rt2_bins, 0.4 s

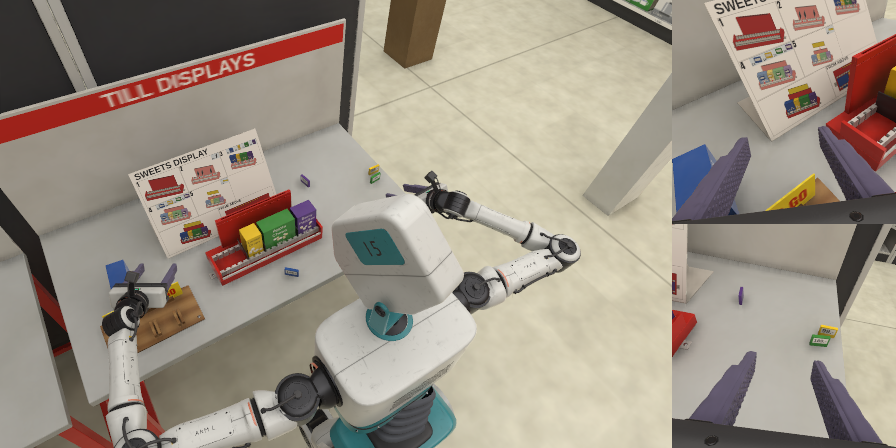R 478 -379 1029, 82 5 -57, 6 -100 0, 64. L 601 379 1014, 74 -45 -50, -51 -86 0, 79. Base. Camera -207 366 2108, 50 -36 -79, -54 -84 5

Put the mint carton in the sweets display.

0 128 128 128 128 128 128 128 151 182 122 129 128 185 98 128 128 128
